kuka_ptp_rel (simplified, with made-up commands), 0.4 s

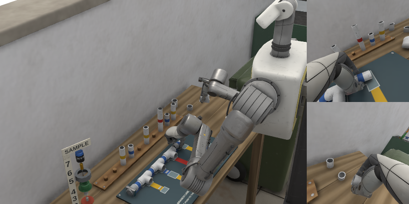R joints -5 18 -1 114 -13 -82 79, 502 -455 98, 28 11 -95, 37 -93 0, 18, tips 14 25 134, 17 70 135, 7 48 68, -11 47 60. L joints 25 13 -69 98 -5 -70 77, 496 -90 33, -3 -20 -98, -99 14 0, 12, tips 15 -30 134, 17 -67 135, 7 -48 68, -11 -46 60. Torso joints 922. Base. Camera -135 1336 1245, 40 -75 -52, -89 -45 -4

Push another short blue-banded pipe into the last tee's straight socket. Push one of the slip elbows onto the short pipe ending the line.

R: PTP_REL {A1 -3.72, A2 5.06, A3 -3.00, A4 3.74, A5 9.68, A6 7.36, A7 -8.79}
R: GRIP(2.6)
L: PTP_REL {A1 0.01, A2 0.00, A3 0.01, A4 -0.14, A5 0.04, A6 0.15, A7 0.00}
L: GRIP(0.0)
L: SET_thumb({thumb_x -1.3, thumb_y -0.3, thumb_z -0.2})
